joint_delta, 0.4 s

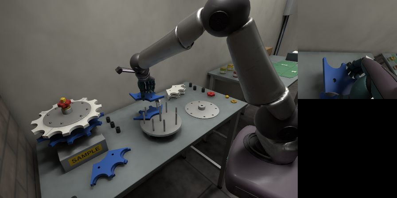R joints -27 32 -29 89 -24 47 79, 611 -35 994, 1 0 -100, 50 -86 0, 54, tips 15 10 125, 20 82 125, 4 77 125, -12 82 121, -28 76 109. Torso joints 645. Base. Camera 112 516 1374, 57 -67 -48, -79 -61 -8

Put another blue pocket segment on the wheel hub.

R437473437555504606662485t499526495i501483498m500493499r499497500l500500500 B500500500
